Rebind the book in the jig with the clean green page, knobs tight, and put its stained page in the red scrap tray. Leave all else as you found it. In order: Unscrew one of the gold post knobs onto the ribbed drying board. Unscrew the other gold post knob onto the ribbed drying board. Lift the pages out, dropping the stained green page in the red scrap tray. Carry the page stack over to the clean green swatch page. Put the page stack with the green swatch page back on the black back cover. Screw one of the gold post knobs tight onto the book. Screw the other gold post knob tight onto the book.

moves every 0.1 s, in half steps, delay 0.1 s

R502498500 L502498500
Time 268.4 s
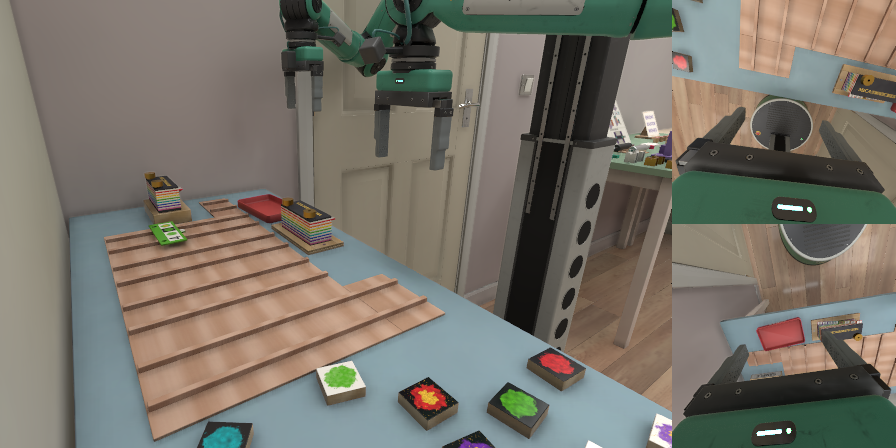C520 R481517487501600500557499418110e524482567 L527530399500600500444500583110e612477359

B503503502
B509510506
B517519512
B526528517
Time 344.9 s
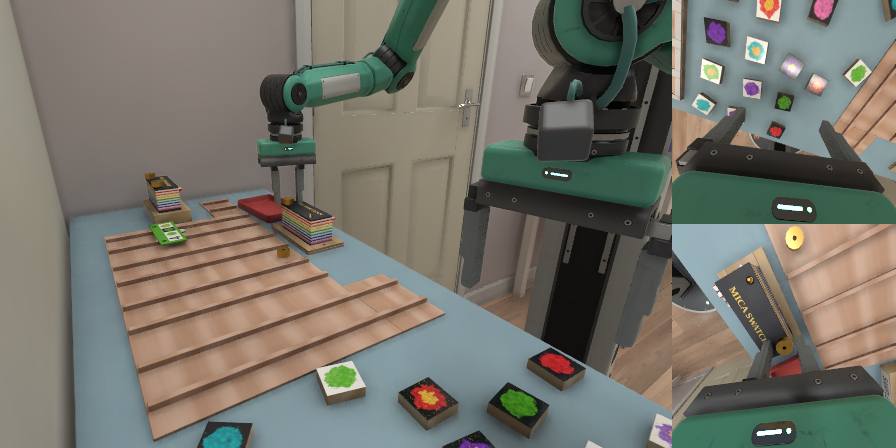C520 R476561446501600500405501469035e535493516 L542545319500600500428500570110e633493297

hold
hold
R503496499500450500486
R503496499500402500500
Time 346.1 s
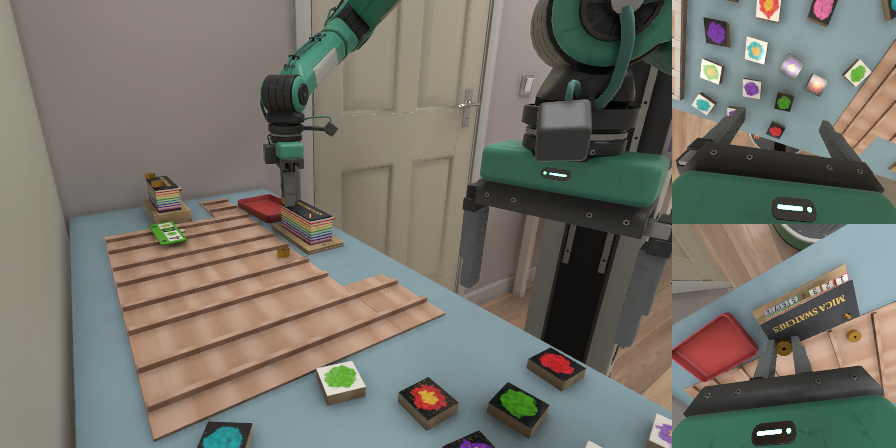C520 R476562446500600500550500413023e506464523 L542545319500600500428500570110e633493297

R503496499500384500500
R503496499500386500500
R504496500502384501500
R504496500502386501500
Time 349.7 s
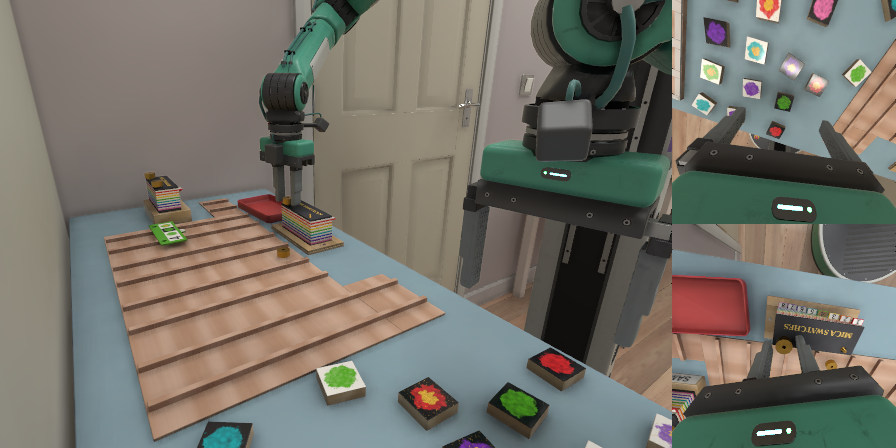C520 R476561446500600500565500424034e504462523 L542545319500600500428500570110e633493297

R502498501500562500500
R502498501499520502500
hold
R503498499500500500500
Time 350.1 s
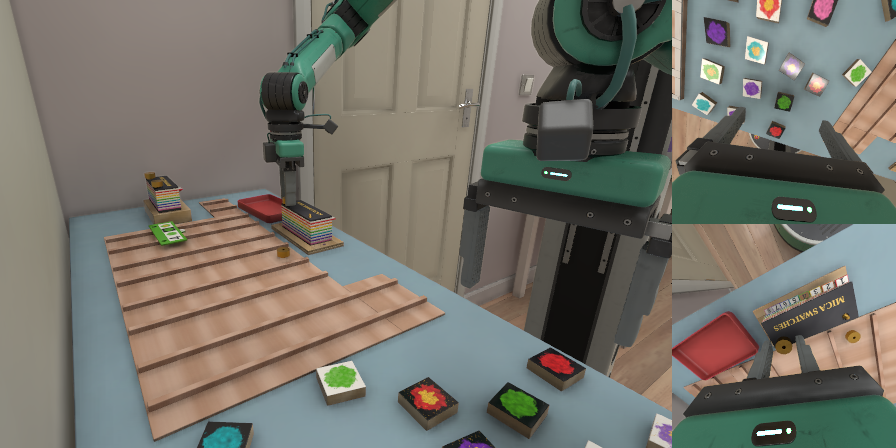C520 R476561446500600500531500405034e508466524 L542545319500600500428500570110e633493297

hold
R502498501500492500486
R502498501500454500500
R503498499500414500500
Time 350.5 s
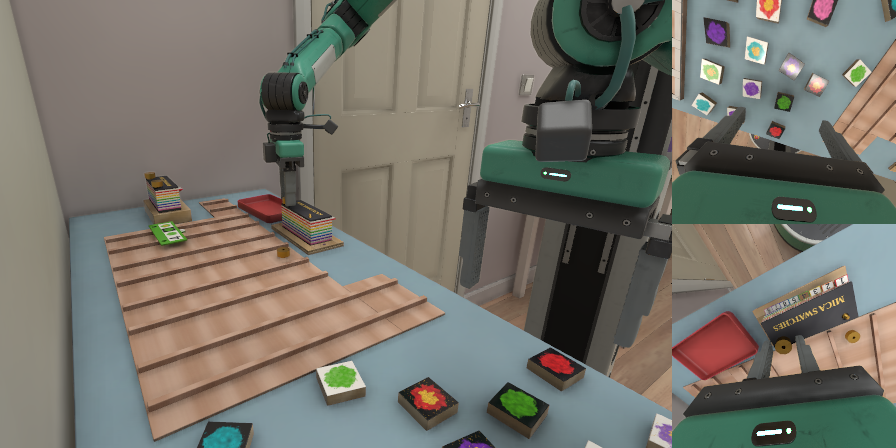C520 R476561446500600500537500407025e506464523 L542545319500600500428500570110e633493297

R503498499500394500500
R503498499500392500500
R504498500502392501500
R504498500502394501500
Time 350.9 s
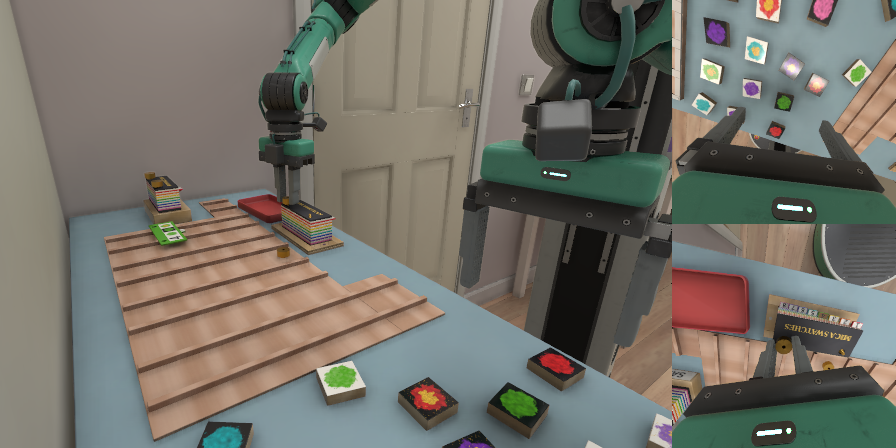C520 R476561446500600500592500460023e498456521 L542545319500600500428500570110e633493297

R504498500500392500500
R504498500500392500500
R503498499502394501500
R503498499502394501500
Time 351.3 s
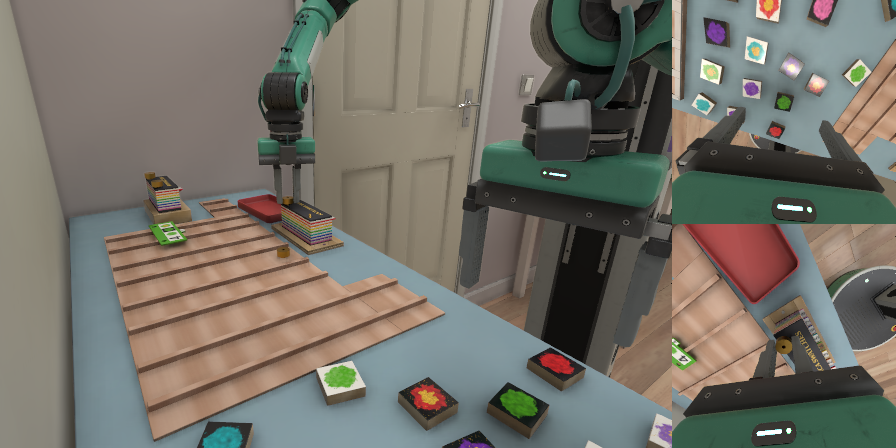C520 R476561446500600500592500539023e494451519 L542545319500600500428500570110e633493297

R503498499500392500500
R504498500500392500500
R504498500500392500500
R504498500502392501500
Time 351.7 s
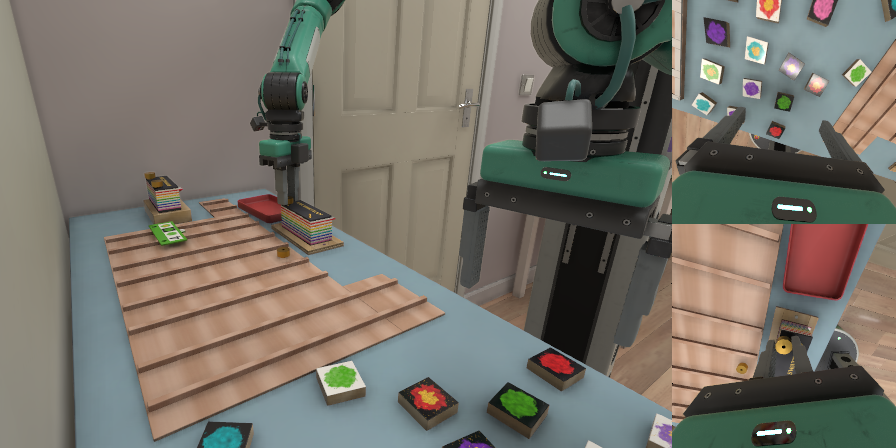C520 R476561446500600500534500594023e491448518 L542545319500600500428500570110e633493297

R503498499502394501500
R503498499500392500500
R503498499500392500500
R504498500502400501500
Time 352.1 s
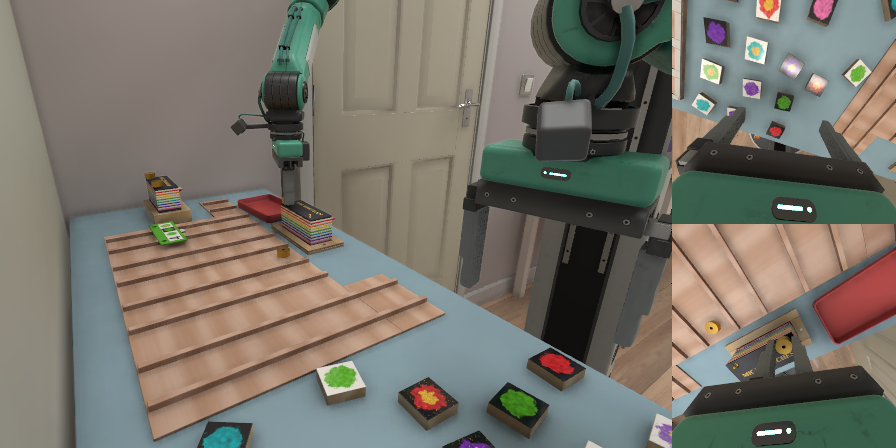C520 R476561446500600500456500590023e489446517 L542545320500600500428500570110e633493297

R504498500502438501500
R503498499500476500500
hold
hold
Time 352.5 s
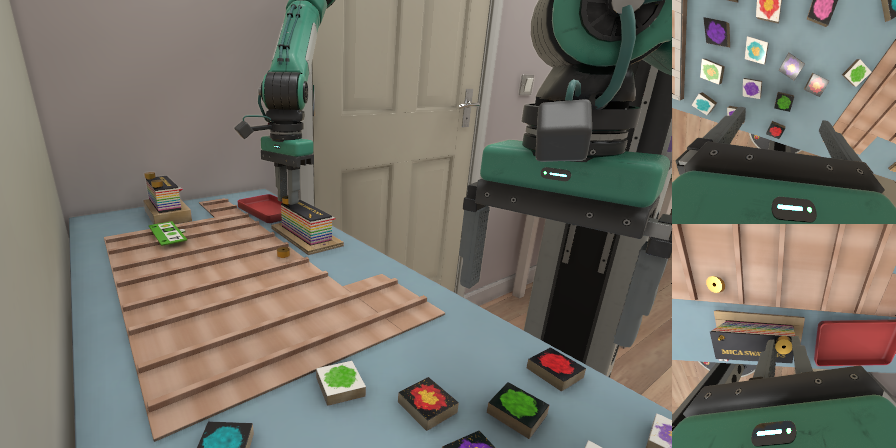C520 R476561446500600500425500566023e489446517 L542545319500600500428500570110e633493297

R504498500500546500512
R503498499500592500500
R503498499500608500500e514518508
R502498501500608500500
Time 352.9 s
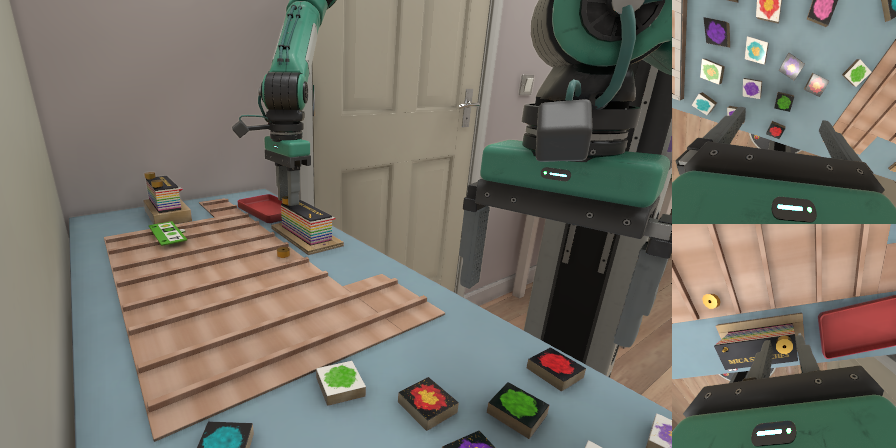C520 R476561446500600500460500592035e490447517 L542545319500600500428500570110e633493297

R502498501500608500500
R502498501499608502500
R503498499499606502500
R503498499498608499500
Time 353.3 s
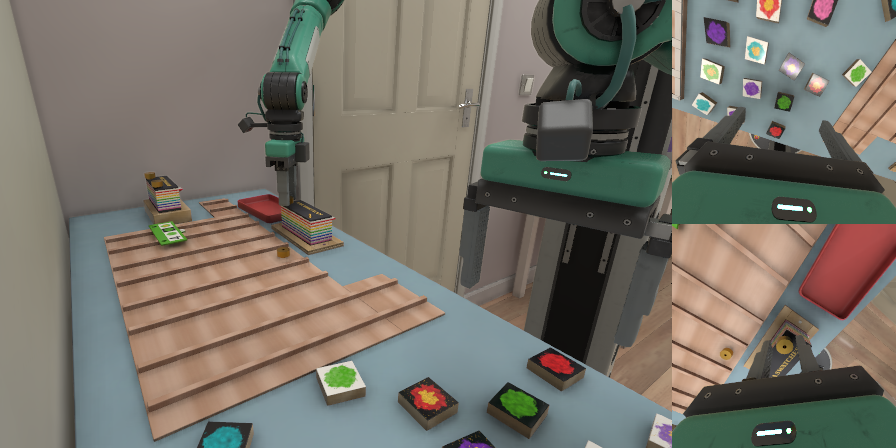C520 R476561446500600500539500592035e493450519 L542545319500600500428500570110e633493297

R502498501498608499500
R502498501500606500500
R502498501500606500500
R502498501500608500500
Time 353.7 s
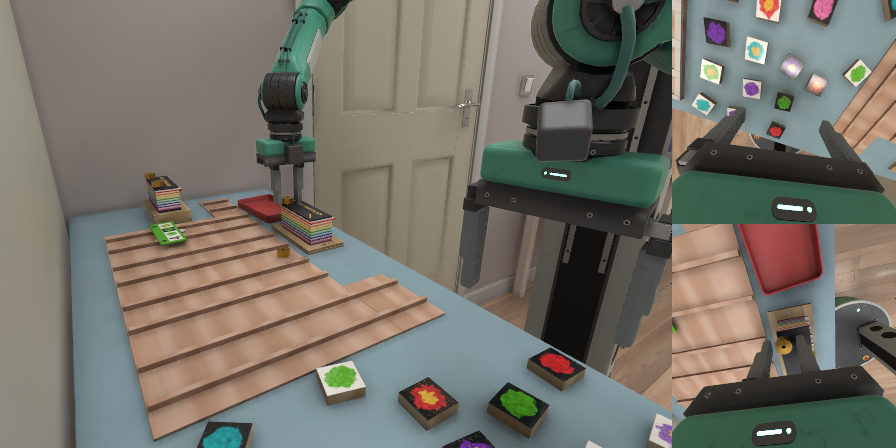C520 R476561446500600500594500535035e495453520 L542545319500600500428500570110e633493297

R502498501500610500500
R504498500499610502500
R502498501499608502500e529534508
R502498501500606500500
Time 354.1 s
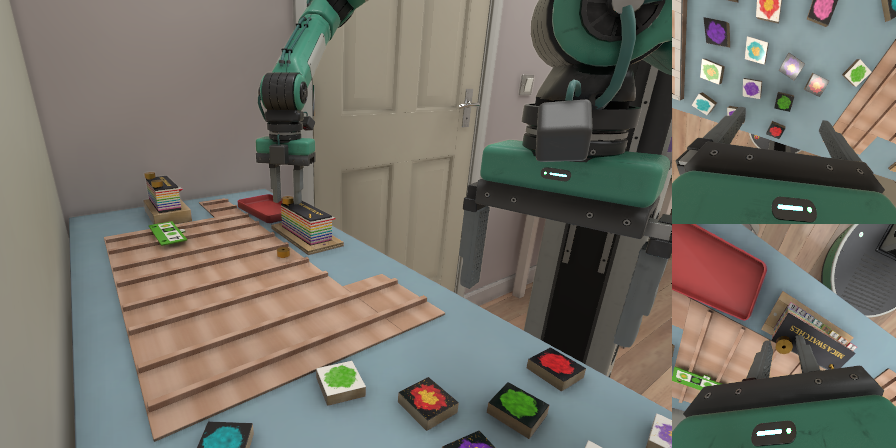C520 R476561446500600500589500455035e500458522 L542545319500600500428500570110e633493297

R502498501500606500500
R503498499500600500500
R504498502500564500500
hold
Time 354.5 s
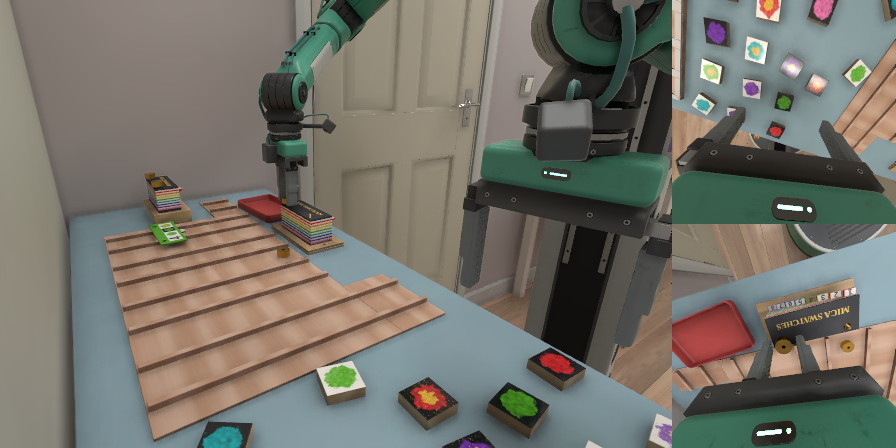C520 R476561446500600500535500406035e507465523 L542545319500600500428500570110e633493297

hold
R503498499
R503498499500492500486
R503498499500454500500
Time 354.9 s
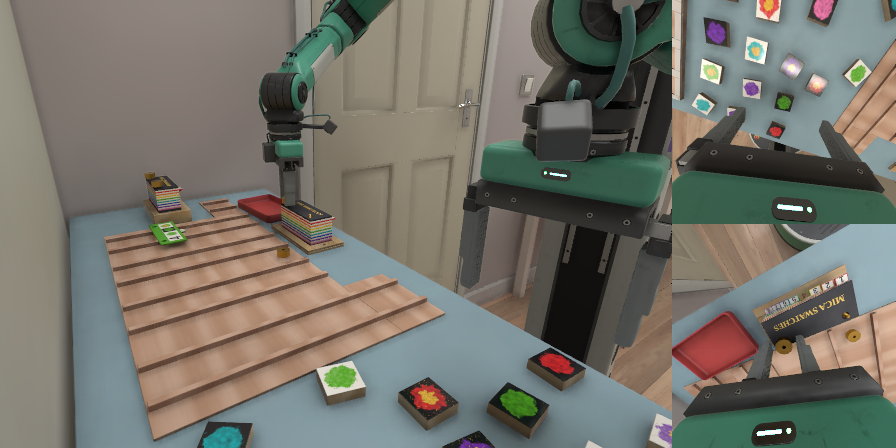C520 R476561446500600500532500405031e507465523 L542545319500600500428500570110e633493297

R503498499500414500500
R503498499500396500500
R503498499500394500500
R503498499500392500500
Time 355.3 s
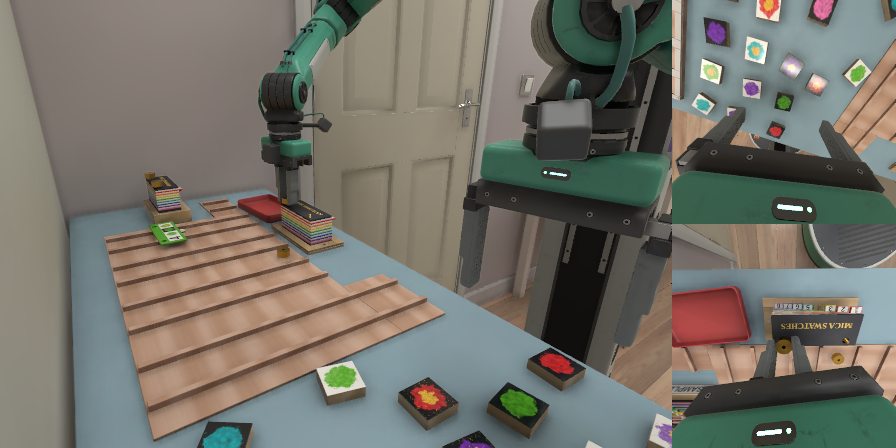C520 R476561446500600500582500442022e500457522 L542545320500600500428500570110e633493297

R503498499500392500500
R503498499502392501500
R503498499502392501500
R502498501500394500500
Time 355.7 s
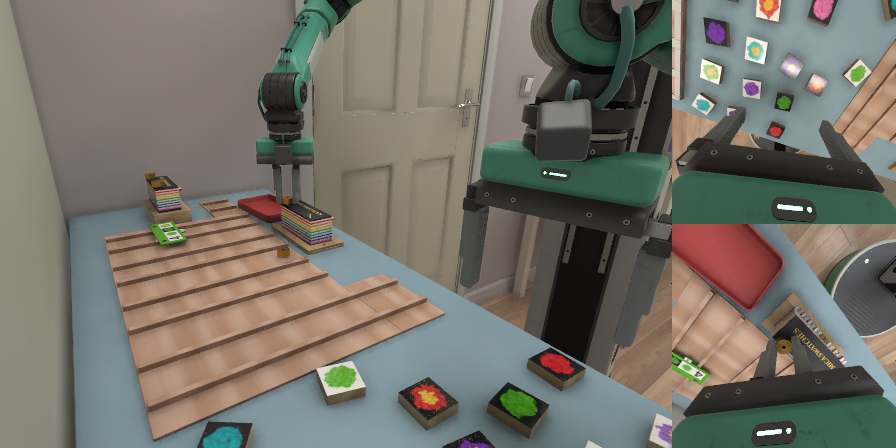C520 R476561446500600501598500520022e495452520 L542545319500600500428500570110e633493297

R502498501500392500497
R503498499500394500496
R503498499500392500509
R503498499500392500500
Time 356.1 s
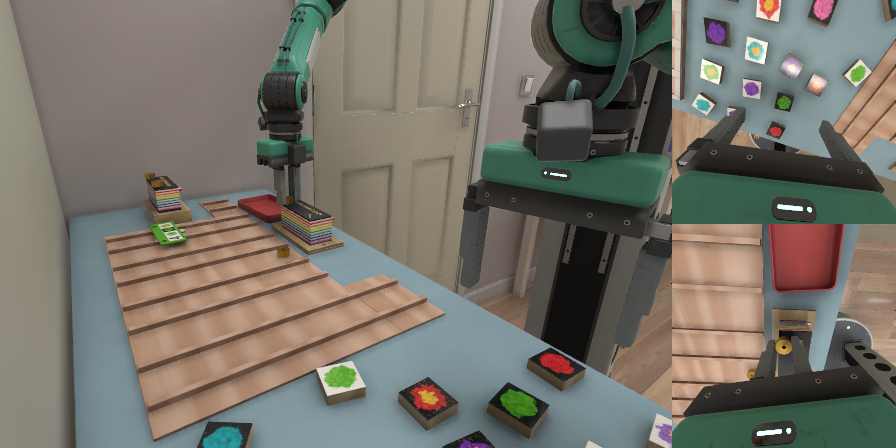C520 R476561446500600500553500585022e492449518 L542545319500600500428500570110e633493297

R503498499500392500500
R503498499500392500500
R503498499500392500500
R504494500500394500500
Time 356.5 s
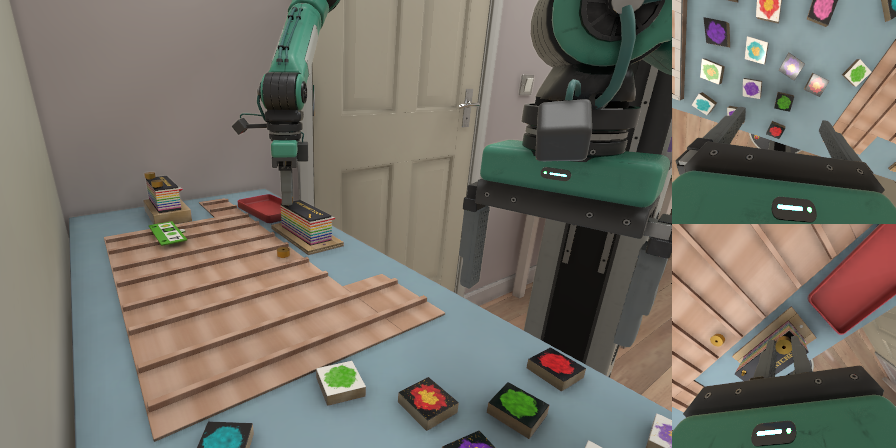C520 R476561446500600500474500597022e490447517 L542545320500600500428500570110e633493297

R504492500500402500500
R503494499500436500500
hold
R503498499499496502500
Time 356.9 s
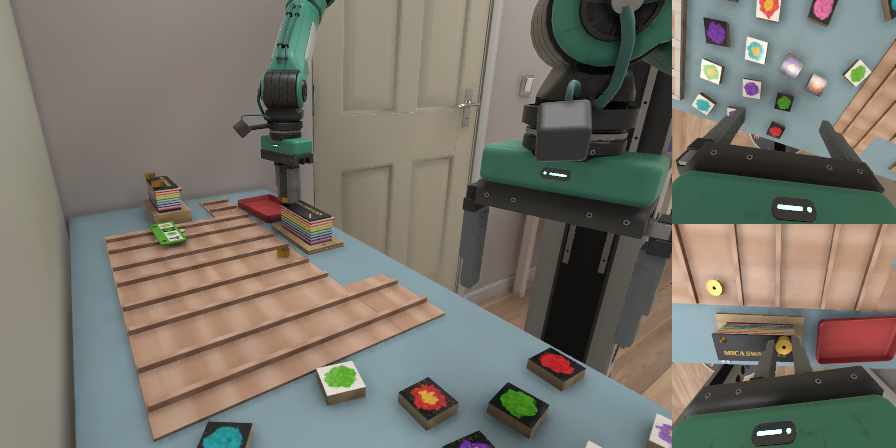C520 R476560446501600500425500567022e489446516 L542545319500600500428500570110e633493297

hold
hold
R501486498500510500500
R496476498500524500500
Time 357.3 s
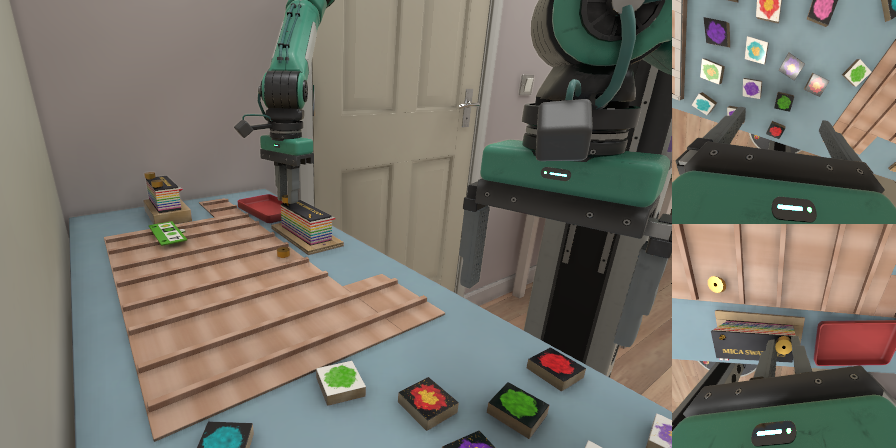C520 R476560446500600500426500567022e489445517 L542545319500600500428500570110e633493297

R483480495500548500500
R467490491498574499500
R457496489498590499500
R453500489500600500500e509536495
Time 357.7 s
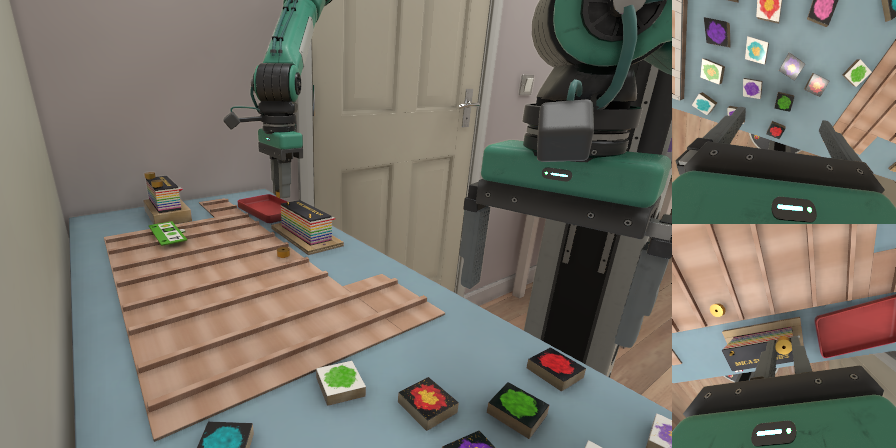C520 R470557445500600500461501592022e488446516 L542545319500600500428500570110e633493297

R461516491499602502500e514550493
R471534492501604503500e514558486
R476548495500602500500
R481556494500600500500
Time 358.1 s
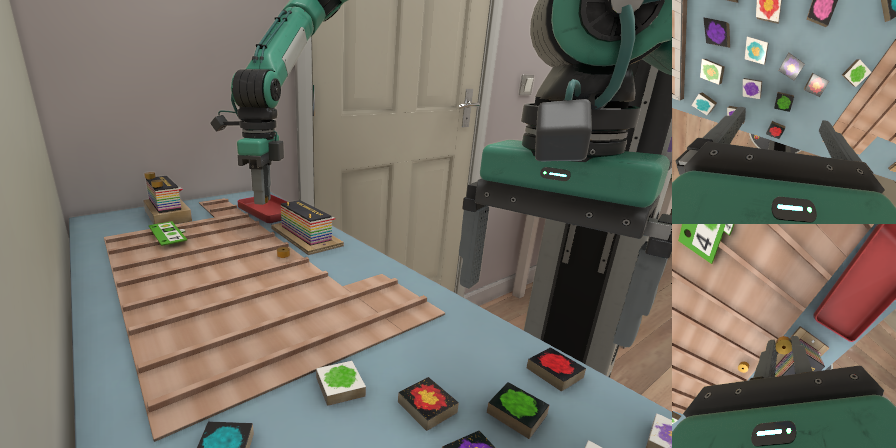C520 R462562442500600500536500593022e491457514 L542545319500600500428500570110e633492297

R486556497499586502500
R490548498499568502500
R496534498500538500500
R503524499502514501500
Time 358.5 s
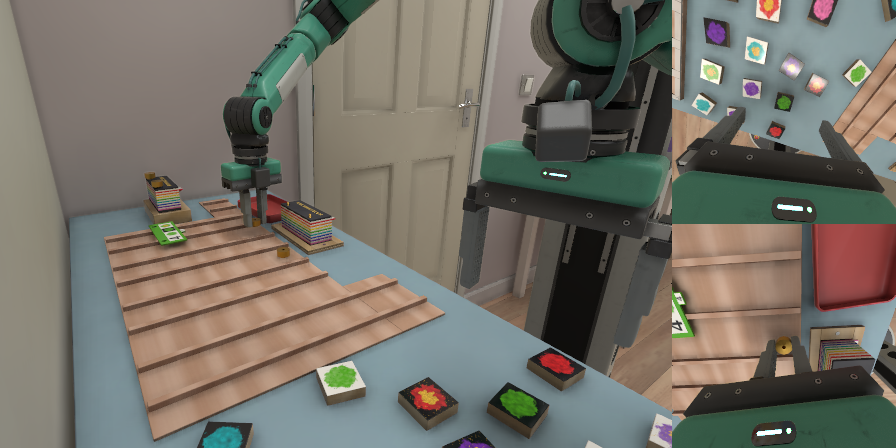C520 R458574442501600500582500558022e495468510 L542545319500600500428500570110e633492297

R503512499
hold
hold
hold
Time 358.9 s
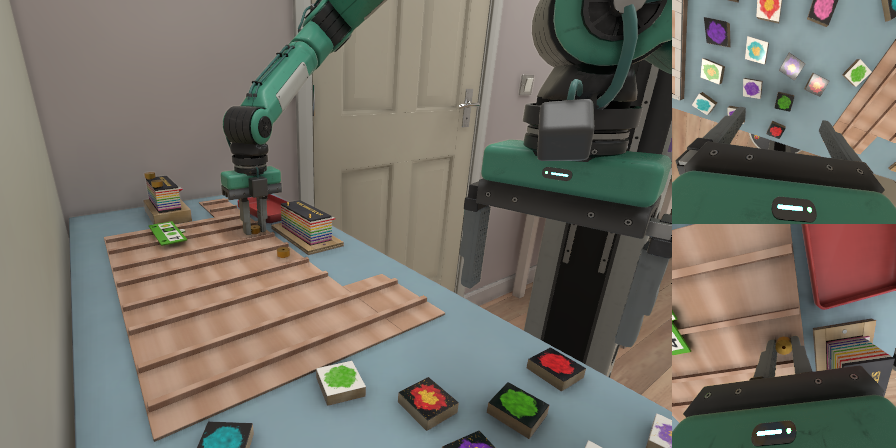C520 R458576441500600500583500555022e496470509 L542545319500600500428500570110e633492297

R502498501
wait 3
R502498501500500500513
hold
hold
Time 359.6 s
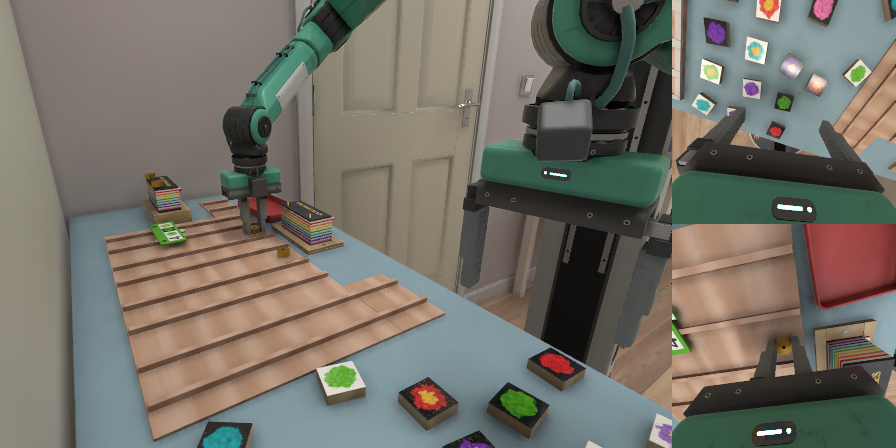C520 R458576441500600500583500555035e496470509 L542545319500600500428500570110e633492297

hold
hold
R504486500
R504470502
R504444502
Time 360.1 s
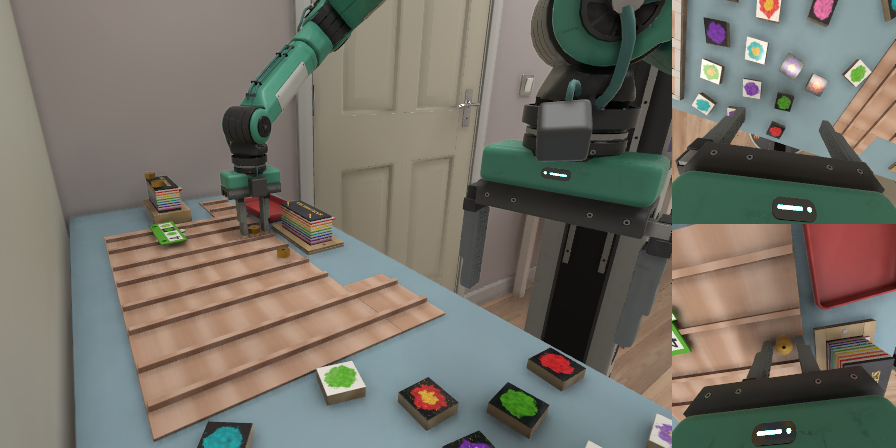C520 R458574441500600500583500555035e495468510 L542545319500600500428500570110e633492297

R507418499
R535422493
R577448486
R600476482
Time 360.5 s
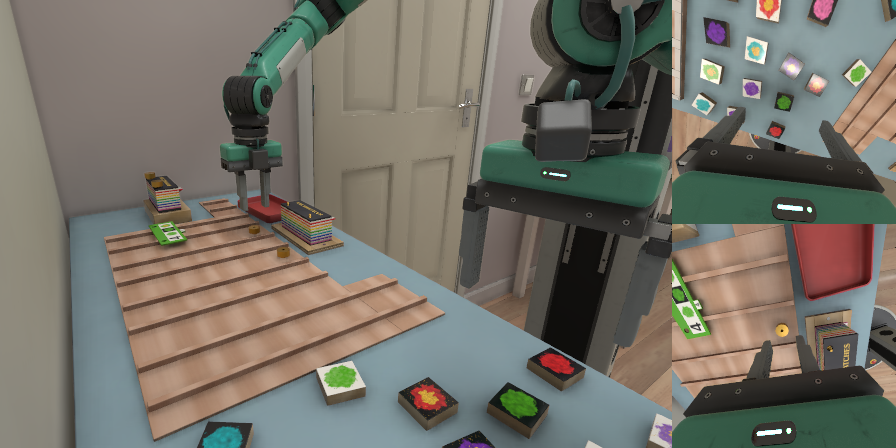C520 R463560441500600501583500555035e493457515 L542545319500600500428500570110e633492297

R607494481
R591510483498500499500
R563518489
R536520495500500500500
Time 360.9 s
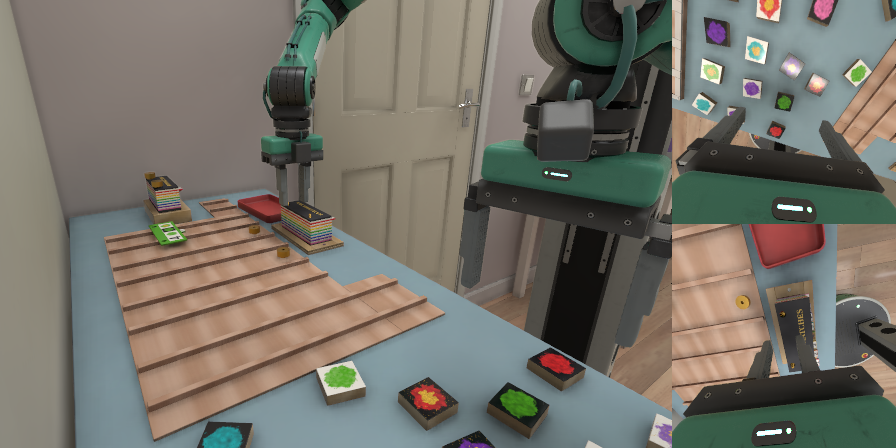C520 R484560437500600500583500555035e496459517 L542545319500600500428500570110e633492297

R513518499
R504512500
R502506501
hold
